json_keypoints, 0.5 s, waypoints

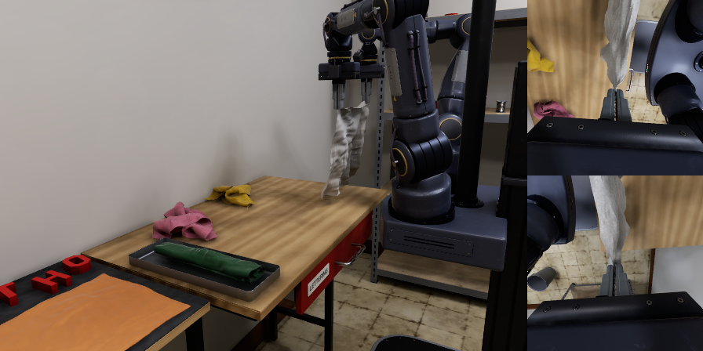R 328 -226 1141, 0 0 -100, 100 2 0, 2. L 325 48 1141, 0 0 -100, -100 -1 0, 2. Base. Camera -107 1166 1219, 52 -82 -24, -85 -53 -3
{"right": {"points": [328.2, -226.2, 1261.0, 317.3, -226.4, 1140.9, 339.5, -225.9, 1141.0]}, "left": {"points": [324.6, 48.1, 1261.2, 313.9, 47.8, 1141.1, 335.7, 48.1, 1141.2]}, "base": [0.0, 0.0, 0.000]}

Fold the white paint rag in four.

{"right": {"points": [260.5, -227.2, 1250.2, 249.1, -227.4, 1130.2, 272.1, -226.9, 1130.2]}, "left": {"points": [256.9, 51.5, 1249.8, 245.2, 51.3, 1129.8, 268.0, 51.6, 1129.7]}, "base": [0.0, -0.1, 0.000]}
